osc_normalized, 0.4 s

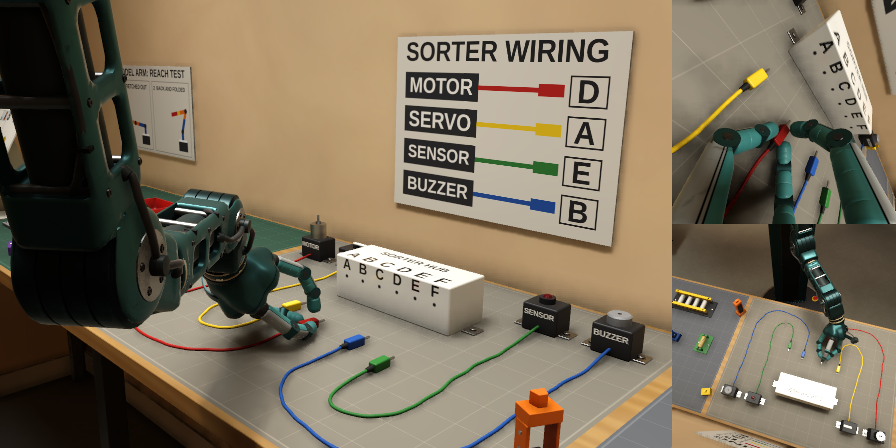R 566 83 20, 69 -38 -62, -14 -91 39, 18, tips 0 -17 152, 15 9 152, -15 9 152. Camera -194 -341 368, 87 43 -24, 44 -90 0

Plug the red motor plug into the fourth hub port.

[0.001, 0.000, -0.005, 0.000, 0.000, 0.000, 1.00, 0.000, 0.025, -0.018, -0.040, -0.029, -0.024, 0.043, -0.027, -0.023]
